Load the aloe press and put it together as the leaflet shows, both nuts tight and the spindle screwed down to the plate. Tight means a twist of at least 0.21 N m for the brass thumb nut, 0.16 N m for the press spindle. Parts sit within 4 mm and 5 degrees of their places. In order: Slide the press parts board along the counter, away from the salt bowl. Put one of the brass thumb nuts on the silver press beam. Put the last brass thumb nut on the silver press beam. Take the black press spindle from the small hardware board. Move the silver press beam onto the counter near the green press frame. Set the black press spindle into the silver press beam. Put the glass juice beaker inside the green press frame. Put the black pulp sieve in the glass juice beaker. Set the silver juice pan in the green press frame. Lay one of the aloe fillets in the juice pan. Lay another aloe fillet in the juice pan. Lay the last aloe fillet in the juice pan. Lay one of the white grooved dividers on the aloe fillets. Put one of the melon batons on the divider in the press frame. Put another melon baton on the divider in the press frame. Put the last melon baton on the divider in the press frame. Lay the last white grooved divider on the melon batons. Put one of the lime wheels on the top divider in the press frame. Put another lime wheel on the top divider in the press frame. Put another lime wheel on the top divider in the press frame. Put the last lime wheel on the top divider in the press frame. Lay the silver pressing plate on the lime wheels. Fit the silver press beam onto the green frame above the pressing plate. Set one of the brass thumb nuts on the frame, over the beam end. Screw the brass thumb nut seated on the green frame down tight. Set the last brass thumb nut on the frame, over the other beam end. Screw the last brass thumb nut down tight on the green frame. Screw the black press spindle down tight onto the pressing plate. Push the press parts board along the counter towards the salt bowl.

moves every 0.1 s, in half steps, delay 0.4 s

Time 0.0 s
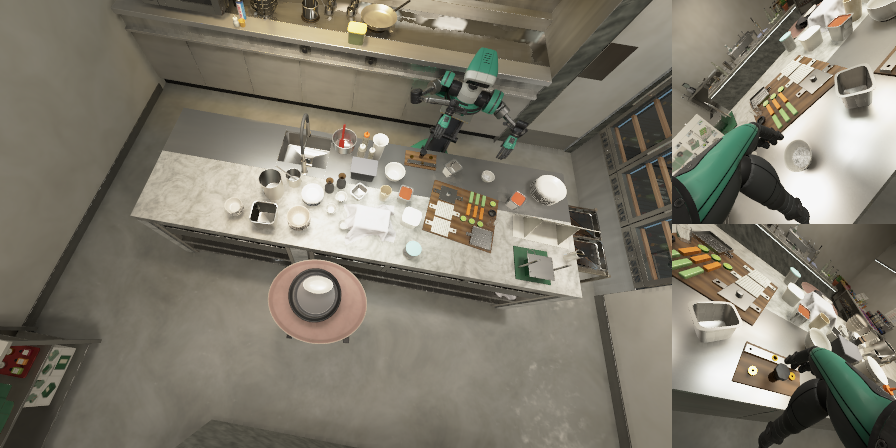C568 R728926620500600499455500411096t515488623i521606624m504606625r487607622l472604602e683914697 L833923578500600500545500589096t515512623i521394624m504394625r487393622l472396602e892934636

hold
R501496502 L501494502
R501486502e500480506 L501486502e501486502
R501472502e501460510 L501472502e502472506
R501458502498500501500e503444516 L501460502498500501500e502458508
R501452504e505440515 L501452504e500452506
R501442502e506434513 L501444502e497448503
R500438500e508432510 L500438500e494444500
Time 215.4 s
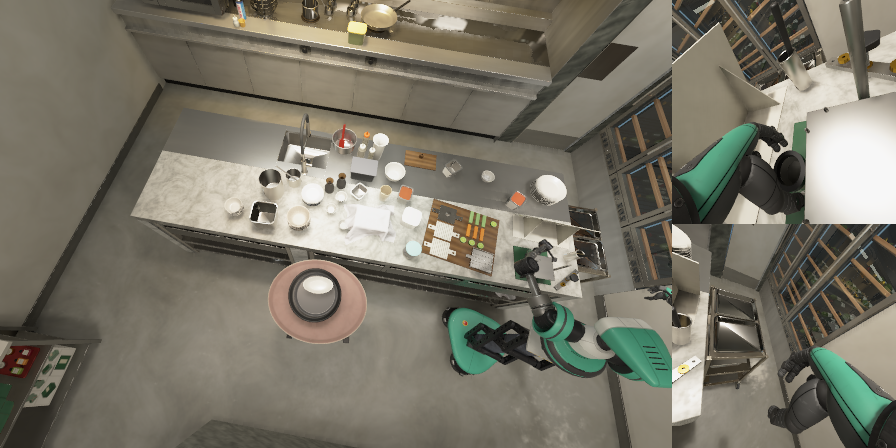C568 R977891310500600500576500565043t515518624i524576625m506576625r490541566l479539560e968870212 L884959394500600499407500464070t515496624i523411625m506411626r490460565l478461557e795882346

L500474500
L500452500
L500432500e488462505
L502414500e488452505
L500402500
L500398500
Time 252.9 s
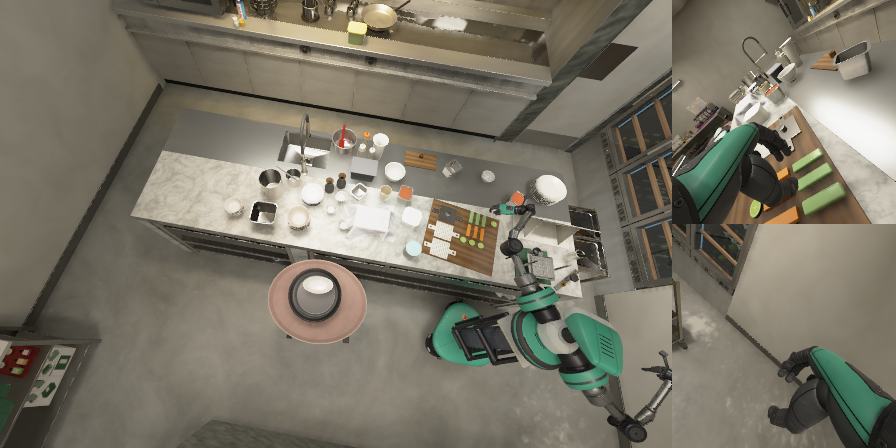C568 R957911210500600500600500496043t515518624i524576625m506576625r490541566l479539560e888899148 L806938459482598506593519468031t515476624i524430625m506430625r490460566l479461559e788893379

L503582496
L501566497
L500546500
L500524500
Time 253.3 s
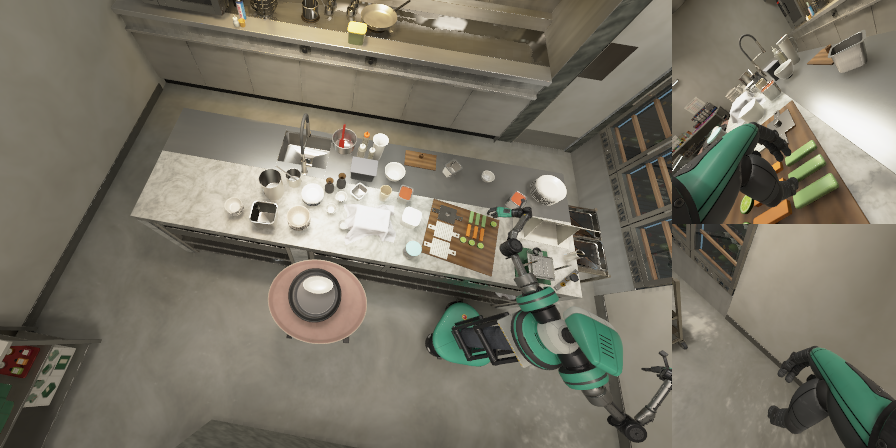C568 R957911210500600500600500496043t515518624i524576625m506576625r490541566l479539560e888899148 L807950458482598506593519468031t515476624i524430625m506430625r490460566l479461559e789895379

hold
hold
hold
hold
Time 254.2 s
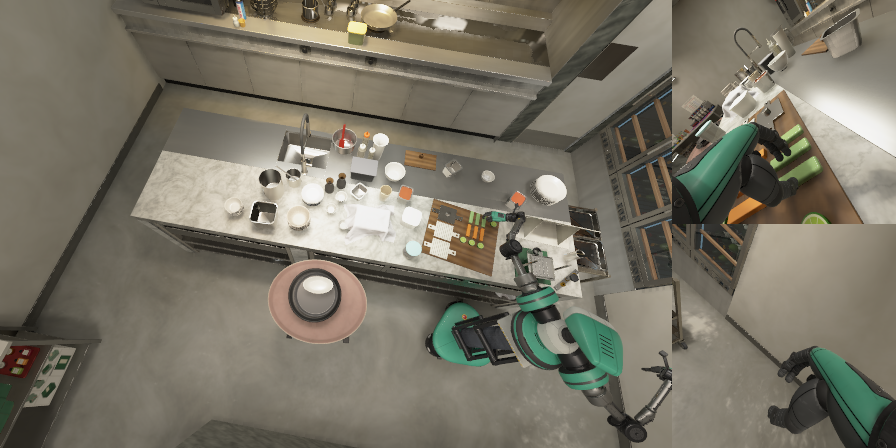C568 R957911210500600500600500496043t515518624i524576625m506576625r490541566l479539560e888899148 L808965457482598506593519468031t515476624i524430625m506430625r490460566l479461559e792900378

L499522498
L500514500
hold
Lt500501500
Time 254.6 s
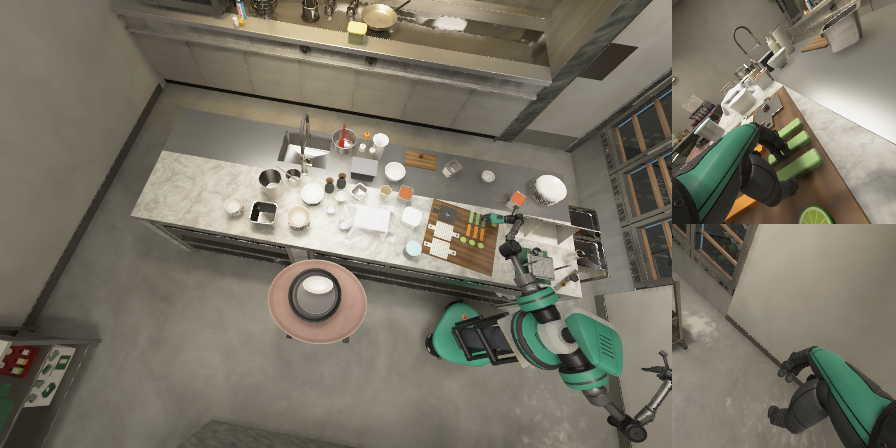C568 R957911210500600500600500496043t515518624i524576625m506576625r490541566l479539560e888899148 L807969455482598506593519468031t515476624i524430625m506430625r490460566l479461559e791901378

Lt500498500i500502500m500503500
L500502500t500496500i500505500m500505500
Lm500505500
L498502501500500500500t500496500i500505500m500505500
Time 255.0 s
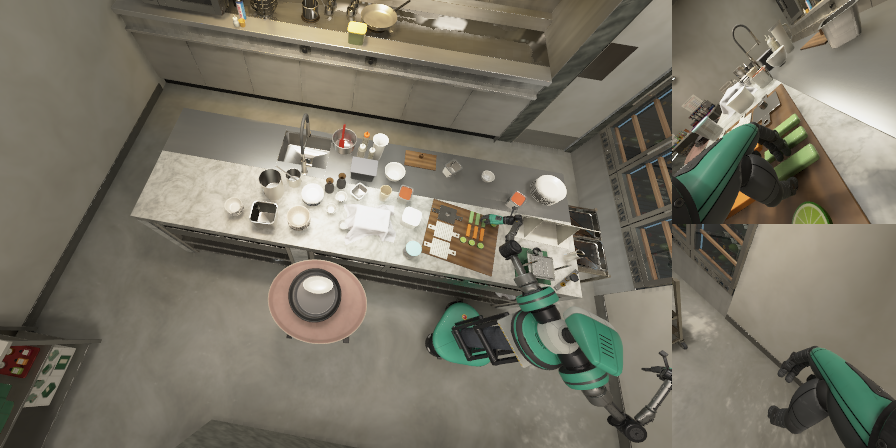C568 R958911210500600500600500496043t515518624i524576625m506576625r490541566l479539560e888899148 L807972455482598506593519468031t515476624i524430625m506430625r490460566l479461559e792902378

Lt500501500i500501500m500501500
Lt500495499i500502499m500502499r500500499
L500502500t501490498i499504499m500504498r500500497l500500498
Lt501487497i499505499m500505498
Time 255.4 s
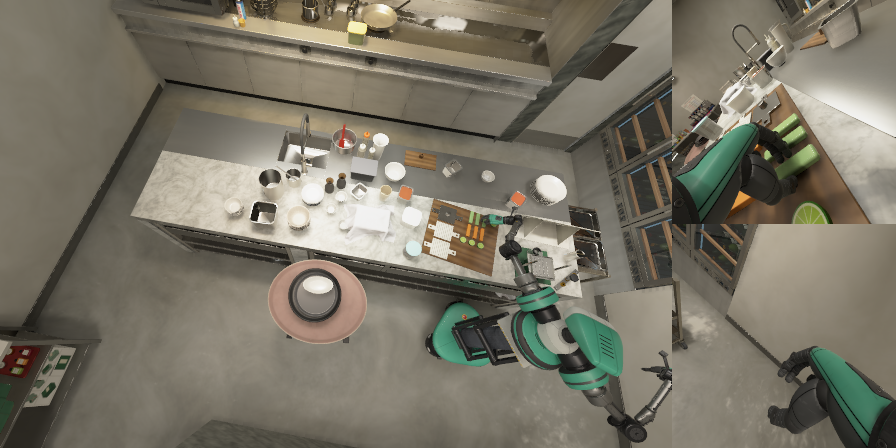C568 R957911210500600500600500496043t515518624i524576625m506576625r490541566l479539560e888899148 L807972455482598506593519468025t515473624i524434625m506434626r490460566l479461559e792902378

Lm500505498r500500497l500500497
Lt501488497i499507498m500507498r500500497
Lr500500497l501500498
Lr500500497l501499498
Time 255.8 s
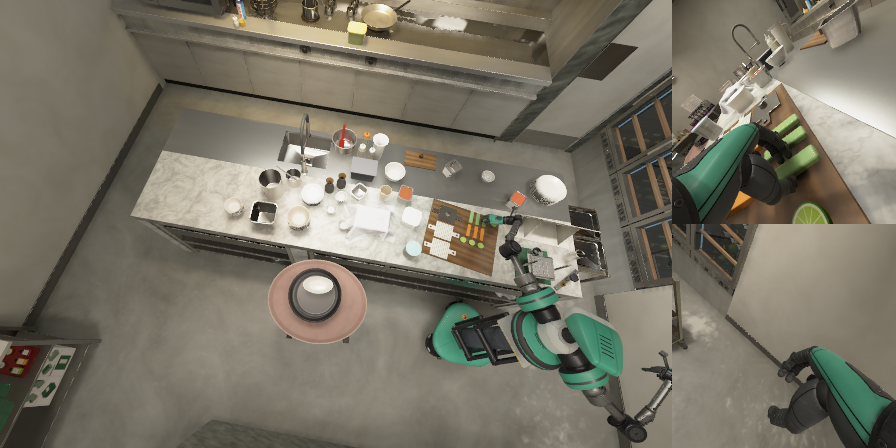C568 R957911210500600500600500496043t515518624i524576625m506576625r490541566l479539560e888899148 L807972455482598506593519468023t515473624i524435625m506435625r490460565l479461559e792902378

Lr500500497l500499498
hold
L500490500i500506499r500499497l500500498
L500472500
L500444500
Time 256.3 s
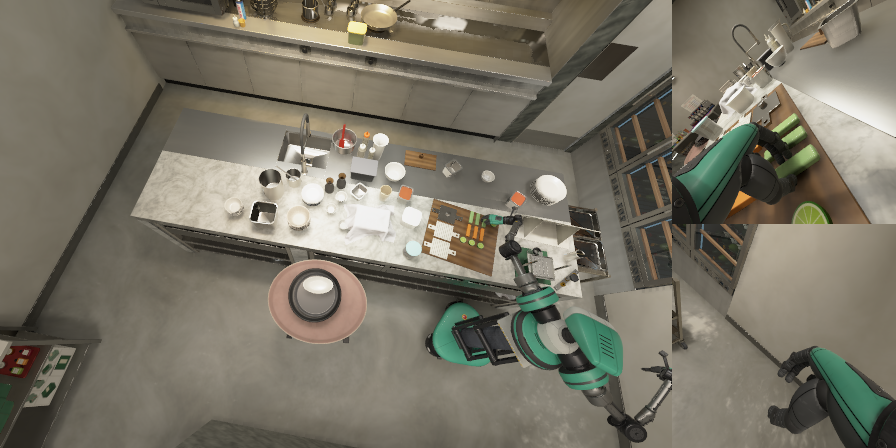C568 R957911210500600500600500496043t515518624i524576625m506576625r490541566l479539560e888899148 L807972455482598506593519468021t515472624i523435625m507436625r490460560l479460554e792902378

L503418498500502500500t501487497r499499499l500499499
L510398492500506500500
L517390486500510500500
L523388480500512500500
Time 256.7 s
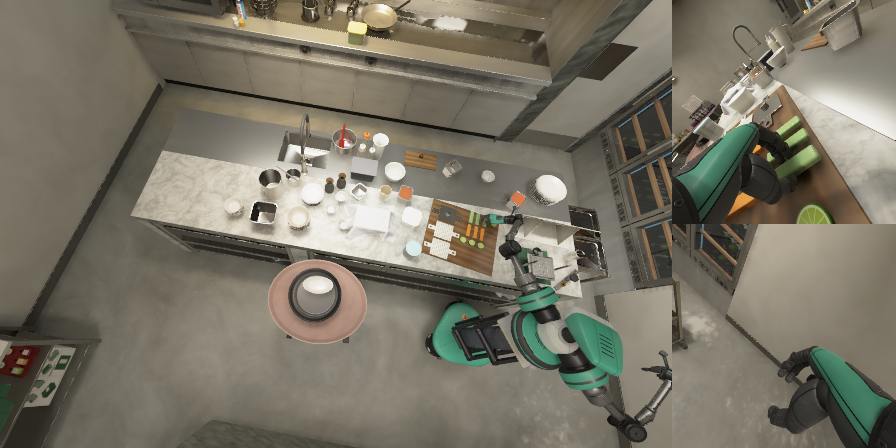C568 R957911210500600500600500496043t515518624i524576625m506576625r490541566l479539560e888899148 L807969455482598506593519467021t515472624i524436625m507436625r490459557l479460552e791901378

L527388478500514500500
L527388478500514500500
L527388478499514498500
L522406481497512499500
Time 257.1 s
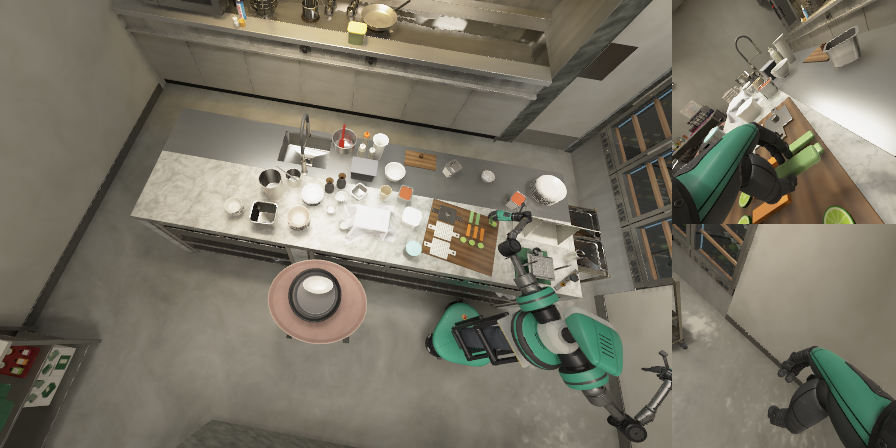C568 R957911210500600500600500496043t515518624i524576625m506576625r490541566l479539560e888899148 L809952453482598507591519464021t515472624i524436626m507436625r490458556l478459551e785893378

L516440487498508501500
L510468492
L508480493500502500500
Re502500499 L508480493500504500500e499486498
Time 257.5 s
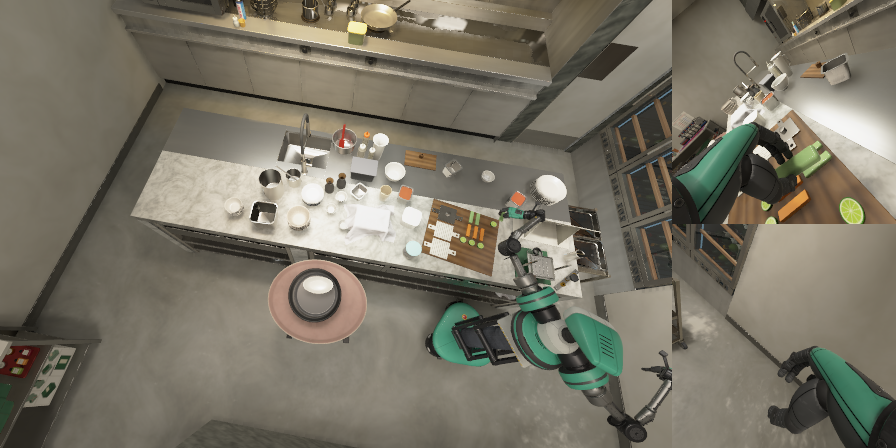C568 R957911210500600500600500496043t515518624i524576625m506576625r490541566l479539560e888899148 L815926448484598509587518454021t515472624i524436626m507436625r490458556l478459551e780887377

Re500498500 L508478493e499476498
L510476492500504500500e504470500
L512474493e501476497
L512474493499504498500e501478497
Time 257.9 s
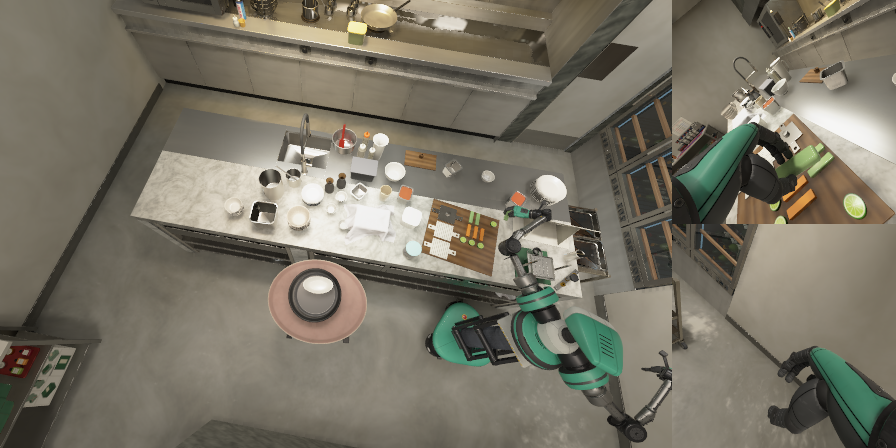C568 R957911210500600500600500496043t515518624i524576625m506576625r490541566l479539560e888899148 L817919446484598509585519451021t515472624i524436626m507436625r490458556l478459551e780886377

L530464483499514498500e503464496
L558450468500528500500e504440491
L582450454500538500500e511424487
L596460447500542500500e520414482
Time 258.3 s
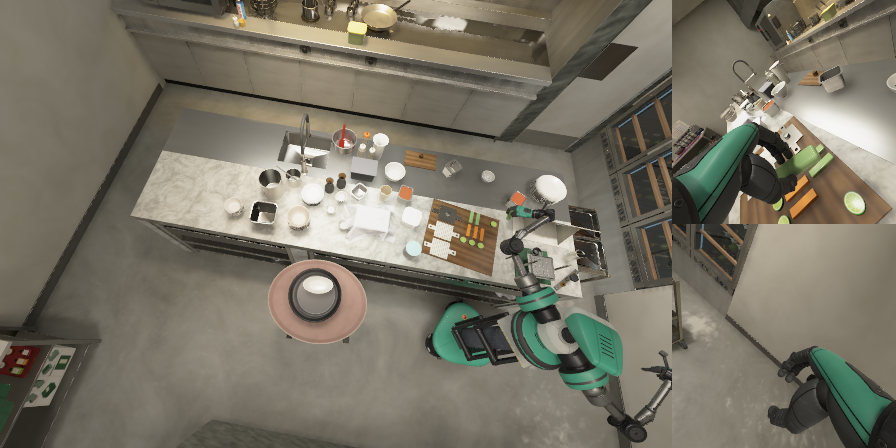C568 R957911210500600500600500496043t515518624i524576625m506576625r490541566l479539560e888899148 L819915445484598510584519449021t515472624i524436626m507436625r490458556l478459551e780882376

L600476442499544498500e524414477
L599482438499542498500e528422476
L593486432499540498500e524446482
L588486428499538498500e521468488
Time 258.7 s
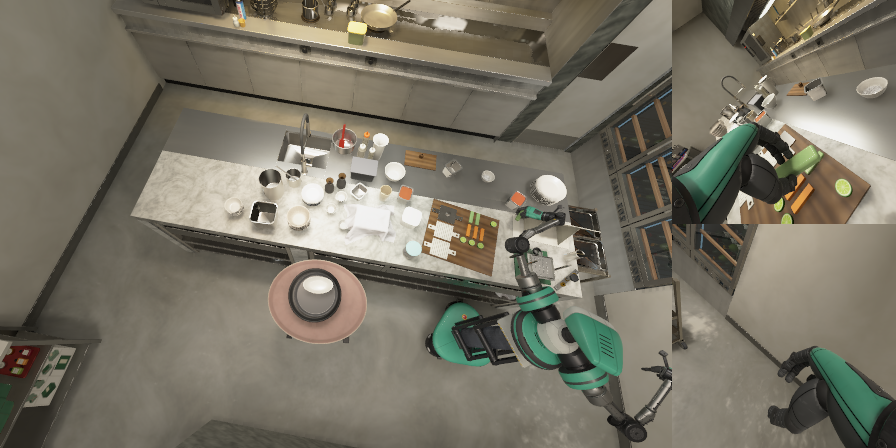C568 R957911210500600500600500496043t515518624i524576625m506576625r490541566l479539560e888899148 L831906439486598513572519434021t515472624i524436626m507436625r490458556l478459551e781871375

L585486423498536497500e520476491
L581486419499534498500
L579492415499534498500
L575500413499536498500t502487497m499506498r500499499
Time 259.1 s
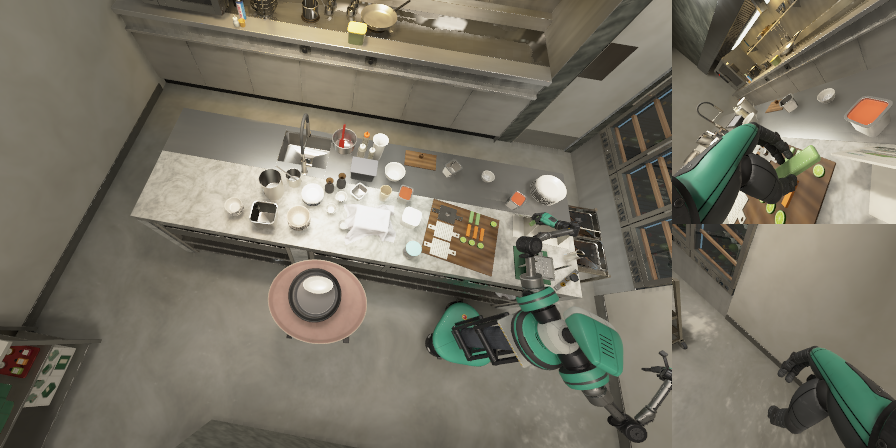C568 R958911210500600500600500496043t515518624i524576625m506576625r490541566l479539560e888899148 L849903427489598516553520418021t515472624i524436626m507436625r490458556l478459551e787856371

L570514411499534498500
L563524408499532498500
L554534413499528498500
L545538420498526497500
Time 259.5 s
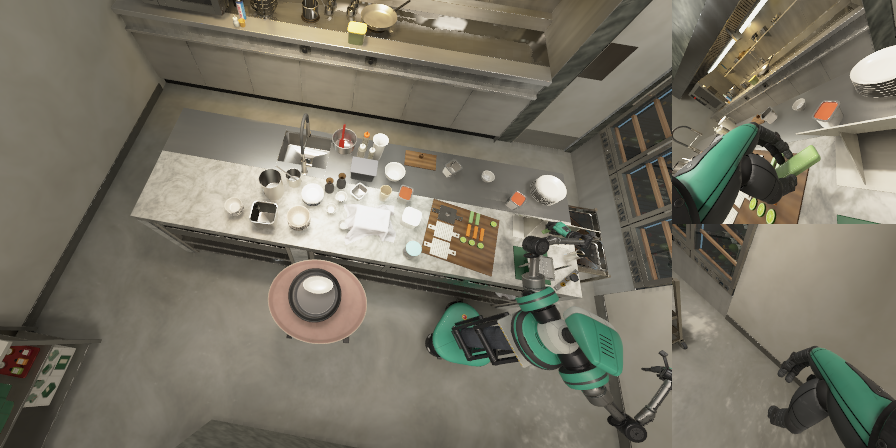C568 R957911210500600500600500496043t515518624i524576625m506576625r490541566l479539560e888899148 L868901409493598518529519406021t515472624i524436626m507436625r490458556l478459551e792851369

L533532436498520497500
L522524453499516498500
L511512475
L504504491
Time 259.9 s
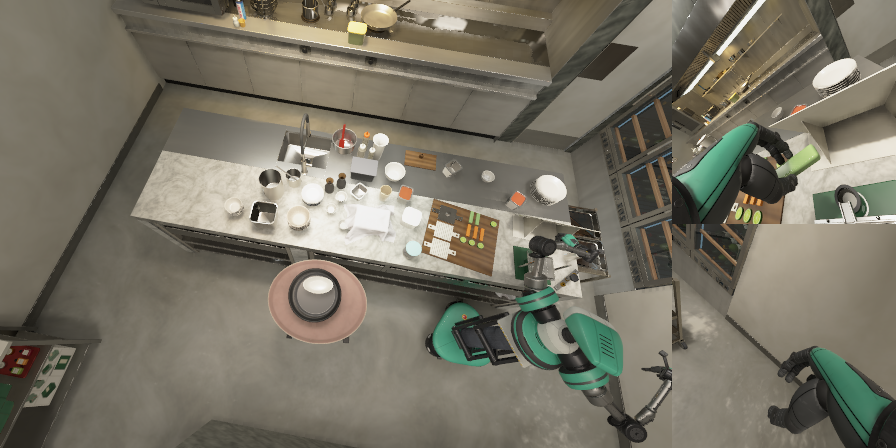C568 R957911210500600500600500496043t515518624i524576625m506576625r490541566l479539560e888899148 L880907391497598519508520402021t516472624i524436626m506436625r490457556l478459551e799848367

hold
hold
hold
B495502494
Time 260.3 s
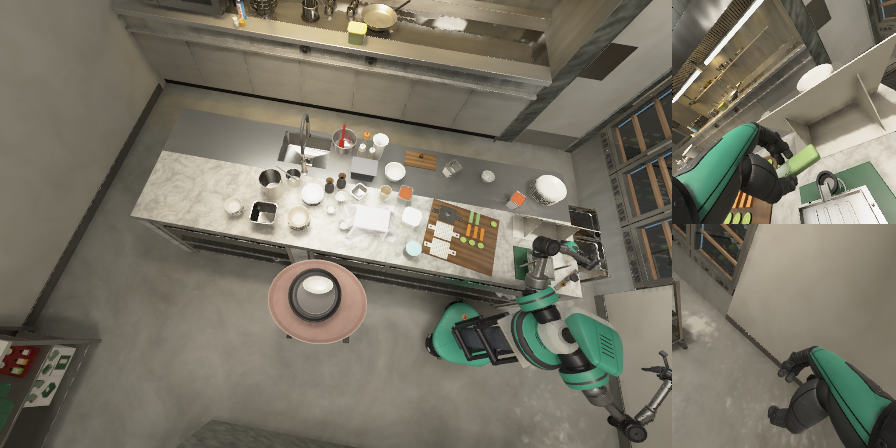C568 R957911210500600500600500496043t515518624i524576625m506576625r490541566l479539560e888899148 L884911383500598519500519402021t516472624i524436626m506436625r490457556l478459551e803847367

L500500500 B483507482
B470514467
B461518457
B459519453
B463517459
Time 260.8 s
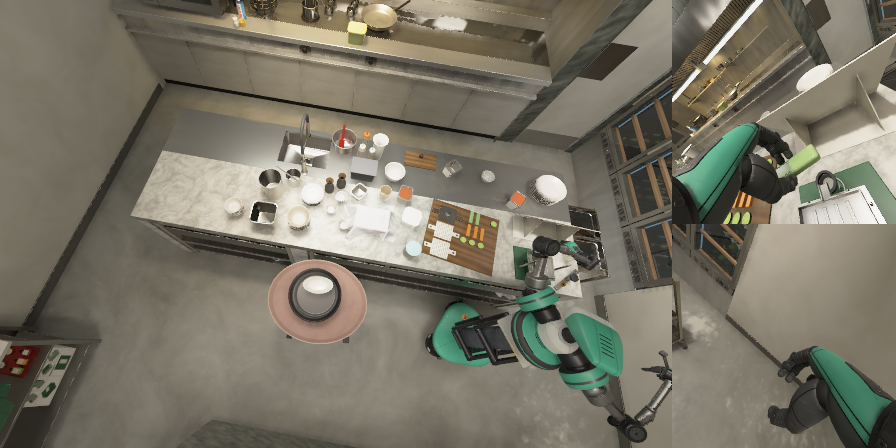C568 R957911210500600500600500496043t515518624i524576625m506576625r490541566l479539560e887899147 L884911383500598519500519402021t516472624i524436626m506436625r490457556l478459551e803846367

B475512471
hold
hold
hold
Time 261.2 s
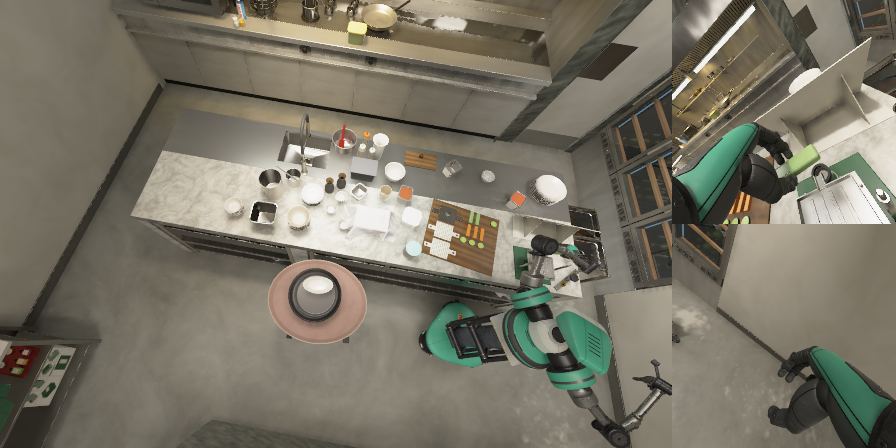C568 R936911196500600500599500485043t515518624i524576625m506576625r490541566l479539560e860899142 L882911376502598519489519402021t516472624i524436626m506436625r490457556l478459551e800846369

hold
hold
hold
hold
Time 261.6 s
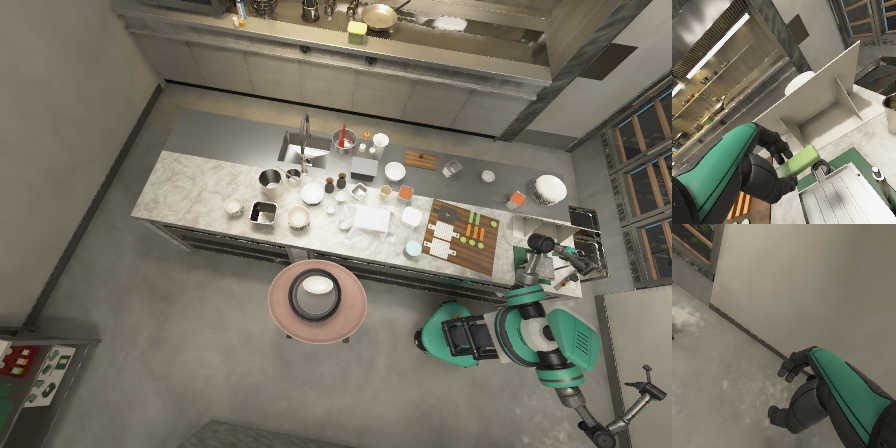C568 R926911191500600500598500480043t515518624i524576625m506576625r490541566l479539560e847899140 L881911373504598519484519403021t516472624i524436626m506436625r490457556l478459551e799847370

hold
Lt500487496m500505498
hold
hold
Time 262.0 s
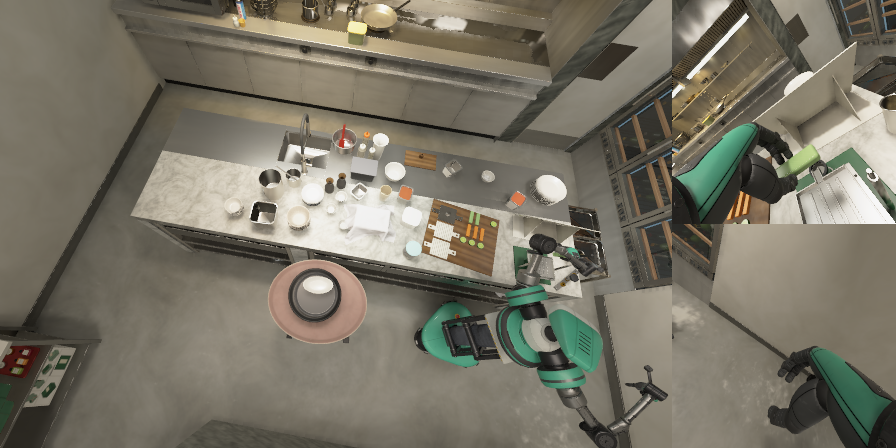C568 R926911191500600500598500480043t515518624i524576625m506576625r490541566l479539560e847899140 L881911373503598519484519403021t516472624i524436626m506436625r490457556l478459551e799846370

L493508501
L490526500
L493548501
L498566501
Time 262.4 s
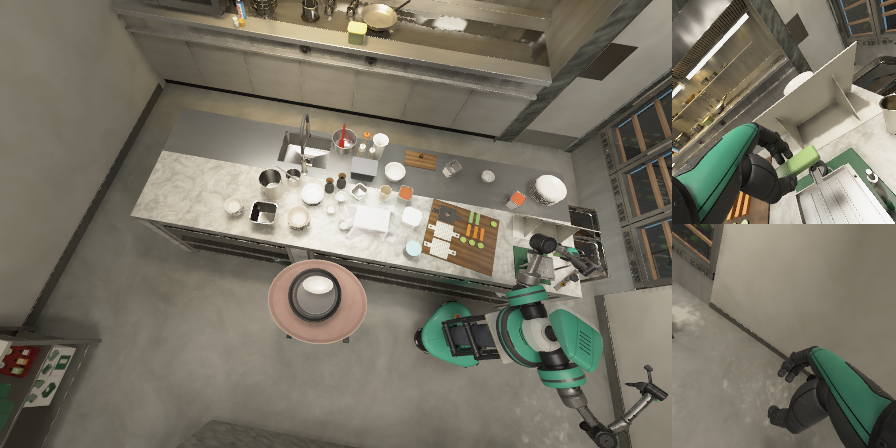C568 R927912191500600500598501480043t515518624i524576625m506576625r490541566l479539560e847899140 L882911373503598519484519403021t515472624i524436626m506436625r490457556l478459551e799847370

L500580500
L500584500
L497580500
L497574500
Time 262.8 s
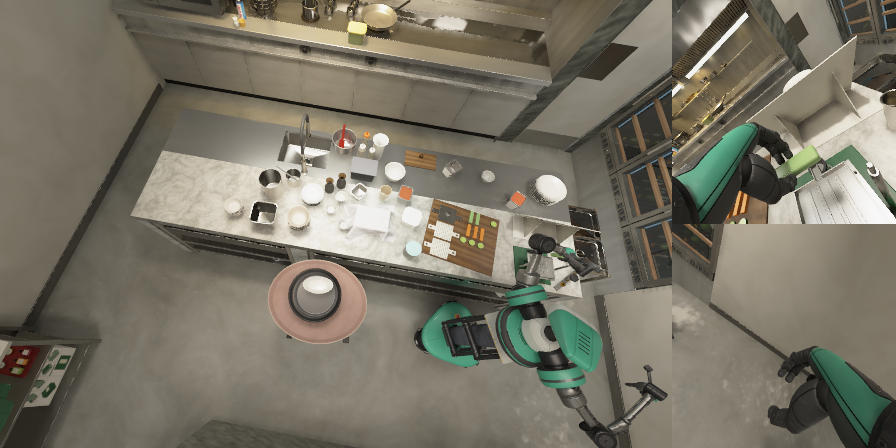C568 R926911191500600500598500480043t515518624i524576625m506576625r490541566l479539560e847899140 L881916373504598519484519403021t515472624i524436626m506436625r490457556l478459551e800848371

L499562498
L500546500
L500524500500502500500
L500510500
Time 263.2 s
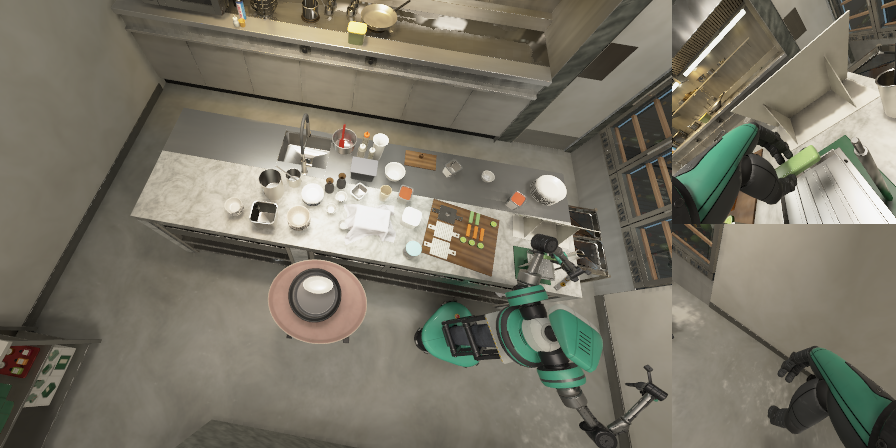C568 R926911191500600500598500480043t515518624i524576625m506576625r490541566l479539560e847899140 L881932373503598519484519403021t515472624i524436626m506436625r490457556l478459551e806852372

hold
hold
hold
L500498500
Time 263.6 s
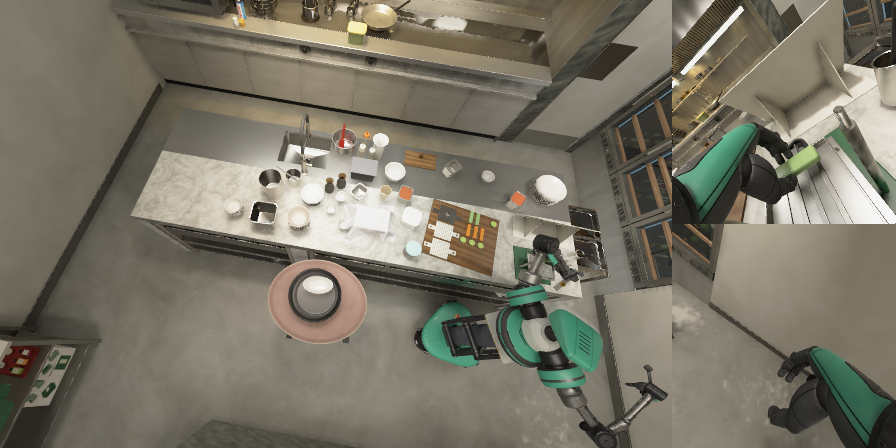C568 R926911191500600500598500480043t515518624i524576625m506576625r490541566l479539560e847899140 L881942373503598519484519403021t515472624i524436626m506436625r490457556l478459551e810854372

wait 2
L496512501499500498500t502487497i498507498
L492526503498500497500
L492534503
L497530502t501490498i500505499m500504499
L498518501t500497499i500502499m500501499
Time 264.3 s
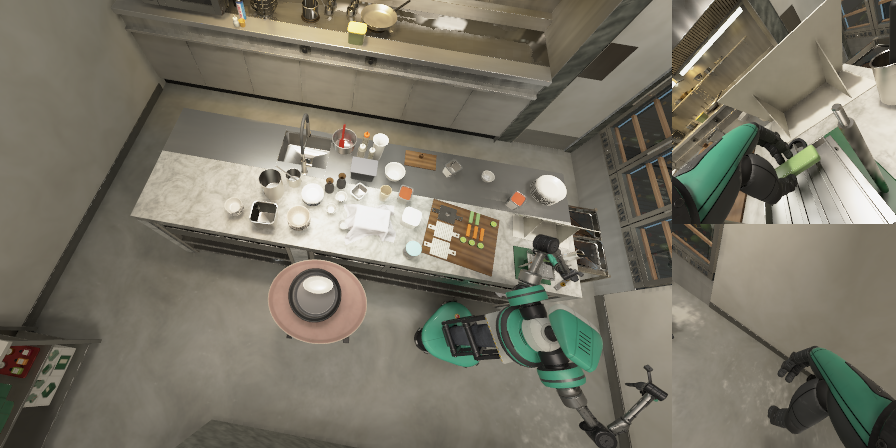C568 R926911191500600500598500480043t515518624i524576625m506576625r490541566l479539560e847899140 L881942373503598519483519403021t515472624i524436626m506436625r490457556l478459551e811855372

Lt500501500i500499500m500499500
Lt500501500i500499500m500499500
Lt500501500i500498500m500498500
Lt500501500i500498500m500498500
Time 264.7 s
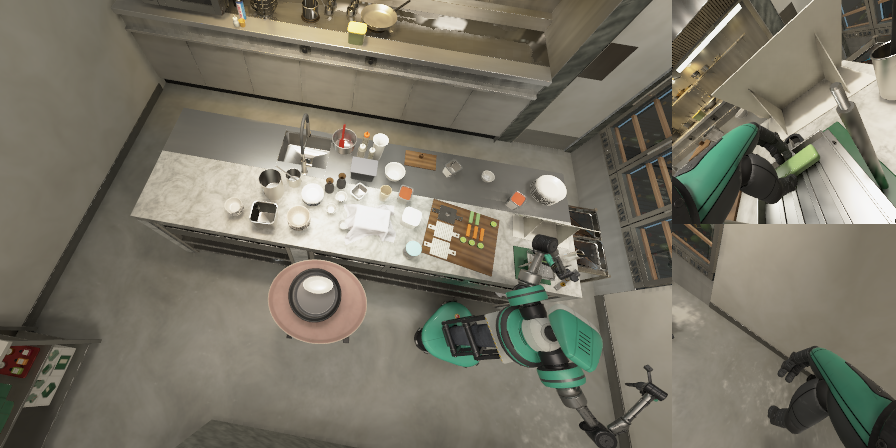C568 R926911191500600500598500480043t515518624i524576625m506576625r490541566l479539560e847899140 L880948373504598518483518403021t516472624i523436626m506436625r490457556l478459551e811857373

hold
hold
hold
hold
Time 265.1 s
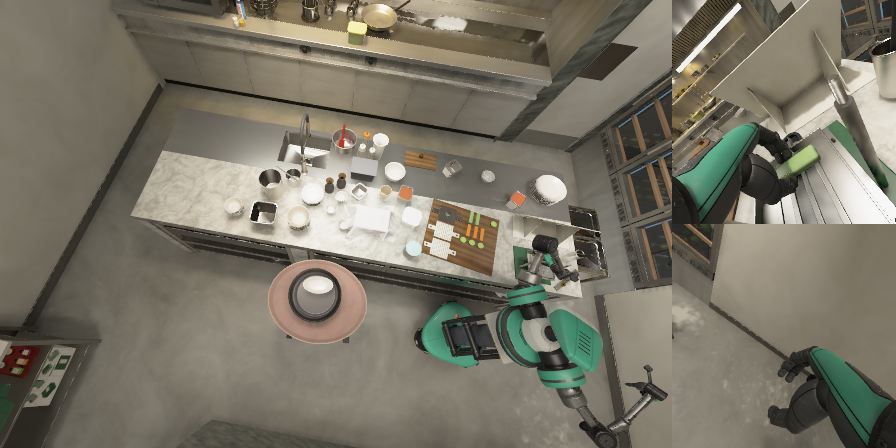C568 R926911191500600500598500480043t515518624i524576625m506576625r490541566l479539560e847899140 L880949373504598518483518403026t515474625i524434626m506434625r490457556l478459551e812857373

L500480500r500500503l500501502
L500458500r500501503l500502505
L500432500r500502507l500501504
L500414500
L500396500t500499500r500500504l501500502
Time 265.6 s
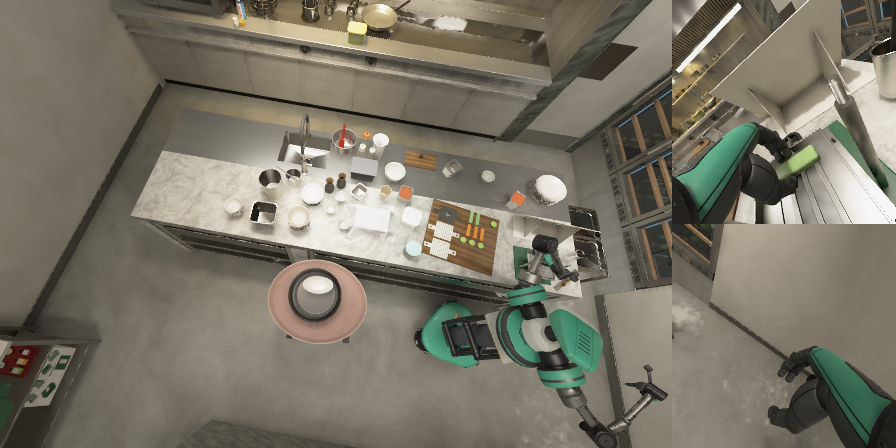C568 R926911191500600500598500480043t515518624i524576625m506576625r490541566l479539560e847899140 L880949373504598518483518403027t515475625i523432626m506433625r490457556l478459551e812857373

L500390503t500502500i500498500m500497500r500500502
L494392518500496500500r500500502l500500502
L487400538500490500500i500498500r500500502l500500502e452484497
L474420564501480502500r500500502
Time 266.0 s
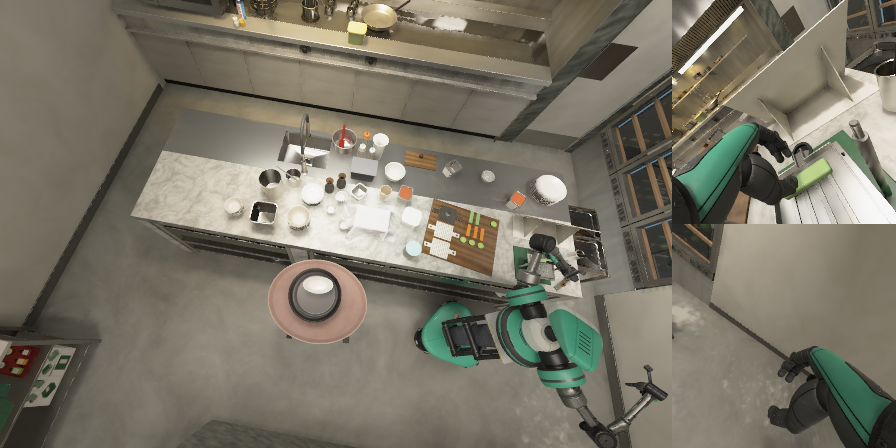C568 R926911191500600500598500480043t515518624i524576625m506576625r490541566l479539560e847899140 L880934374505598518483518403028t515475625i523432626m506433625r490460563l478460556e805854373

L467440584501472502500
L459460596501470502500
L453470598501470502500l501501501
L444480597501468502500
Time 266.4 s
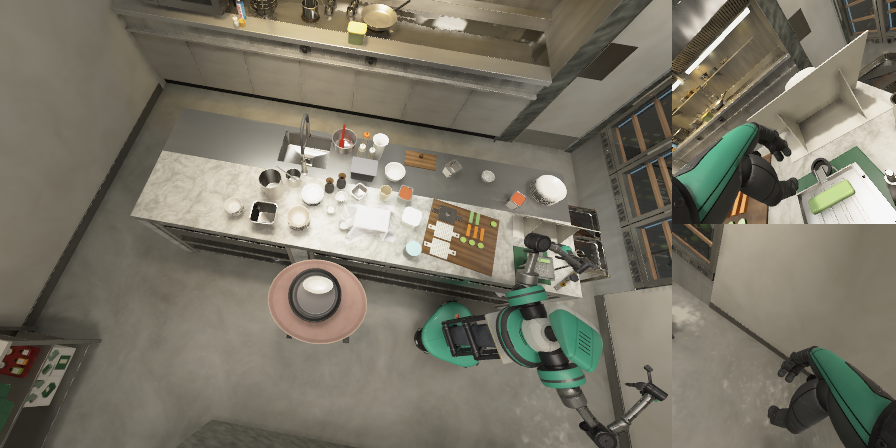C568 R926911191500600500598500480043t515518624i524576625m506576625r490541566l479539560e847899140 L878913378504598518487518402032t515477625i523430626m506430626r490459565l478460558e795850373

L440484596501466502500
L435492592501466502500
L430496589501466502500e468516505
L426502587503468500500e470514504
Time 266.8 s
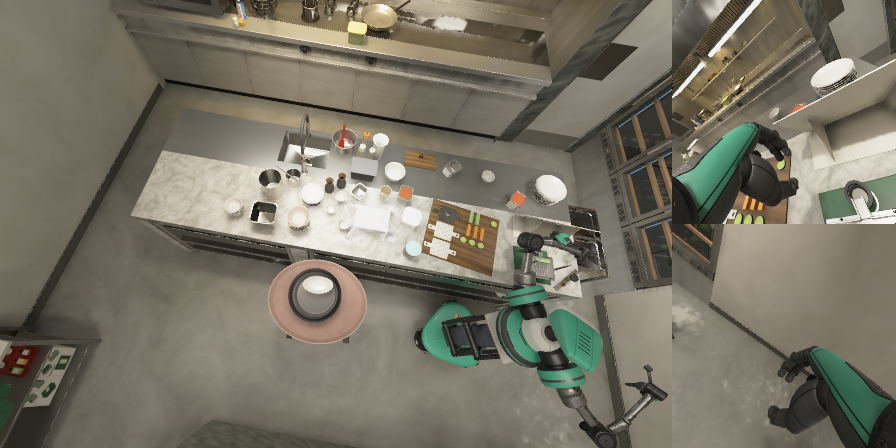C568 R926911191500600500598500480043t515518624i524576625m506576625r490541566l479539560e847899140 L869905397500598518507518402032t515477625i523430626m506430626r490460566l479461559e787853375

L423504586504466502500e473510501
L419510582502466503500e477508500
L416518577501464502500e479506499
L415524570501464502500
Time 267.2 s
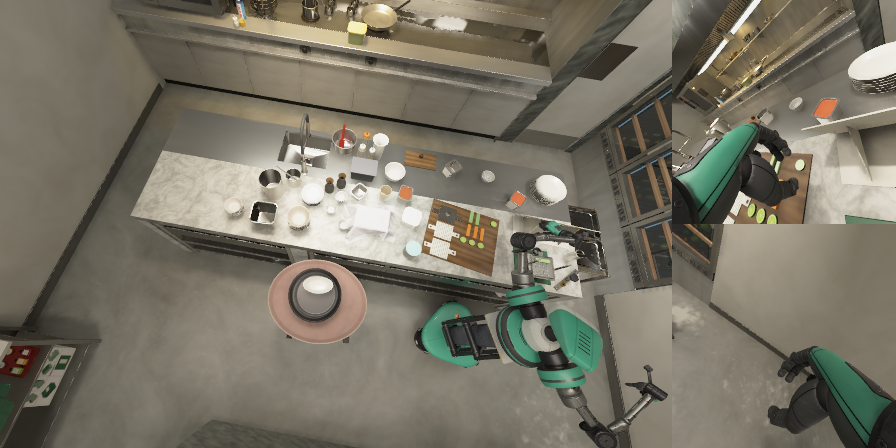C568 R926911191500600500598500480043t515518624i524576625m506576625r490541566l479539560e847899140 L856904415496599517529517406032t515477625i523430626m506430626r490460566l479461560e781857377

L411530565502462503500
L408538558502462503500
L407546550501462502500
L410552548501462502500
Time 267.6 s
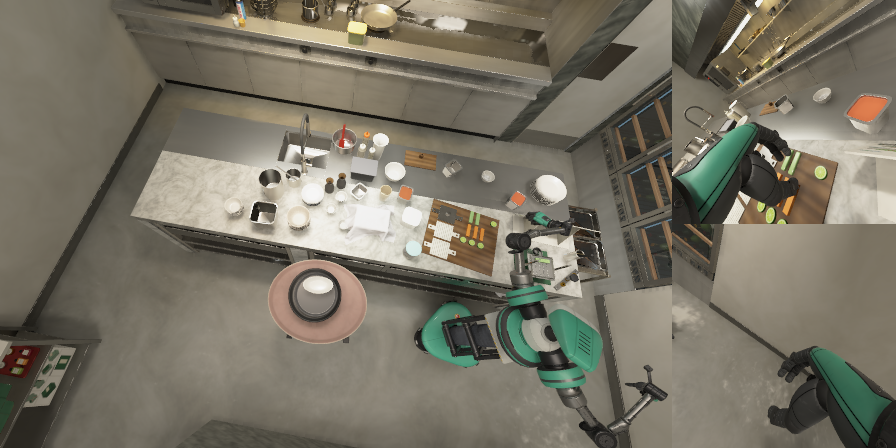C568 R926911191500600500598500480043t515518624i524576625m506576625r490541566l479539560e847899140 L840906431492599515551517415032t515477625i523430626m506430626r490460566l479461560e775859377

L415560547501462502500
L424570545501464502500
L431578542501468502500
L441586542501472502500
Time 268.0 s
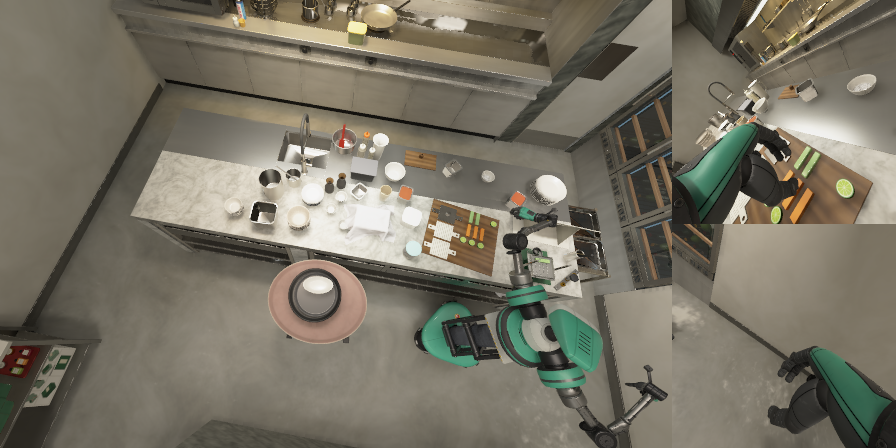C568 R926911191500600500598500480043t515518624i524576625m506576625r490541566l479539560e847899140 L824913441488598513568518429032t515477625i523430626m506430626r490460566l479461560e772861377

L448590541501474502500
L457586536501476502500
L464578531501480502500
L473560524501486502500
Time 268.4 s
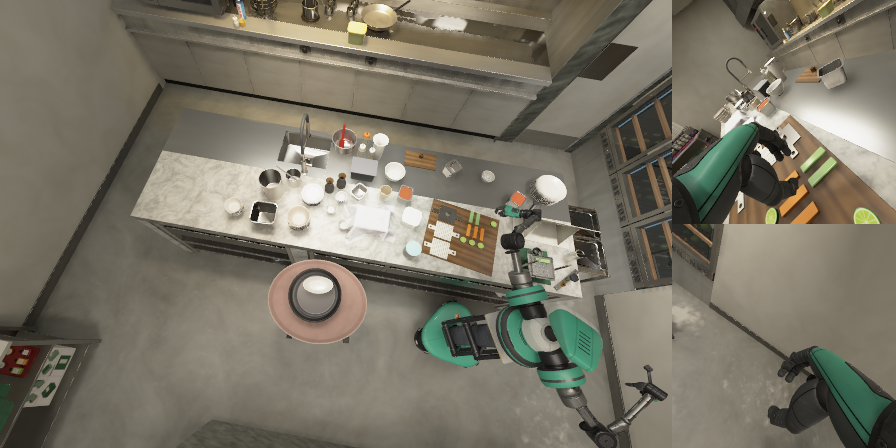C568 R926911191500600500598500480043t515518624i524576625m506576625r490541566l479539560e847899140 L808927450485598509583518448032t515477625i523430626m506430626r490460566l479461560e772866379

L481542518501490502500
L491520507
hold
hold
